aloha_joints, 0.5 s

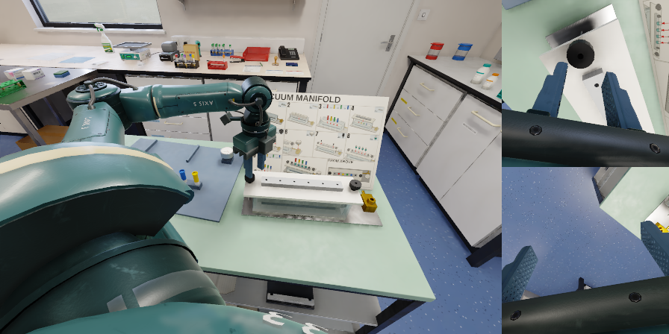R joints 151 26 -119 87 -38 97 -129, 397 -127 442, 0 0 -100, 0 100 0, 110. L joints 81 78 -81 113 -91 91 128, 391 376 138, 0 0 -100, 100 6 0, 38. Torso joints 475. Base. Head 47 40. Camera 87 62 512, 52 56 -64, 74 -68 0
[1.422, 1.369, -1.416, 1.970, -1.595, 1.587, 2.233, 0.34, 2.629, 0.445, -2.080, 1.518, -0.662, 1.701, -2.259, 1.00, 0.475, 0.000, 0.000, 0.000, 0.827, 0.699]

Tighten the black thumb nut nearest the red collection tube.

[1.350, 1.410, -1.441, 1.980, -1.638, 1.507, 2.474, 0.34, 2.630, 0.445, -2.080, 1.518, -0.663, 1.700, -2.259, 1.00, 0.475, 0.000, 0.000, 0.000, 0.825, 0.699]
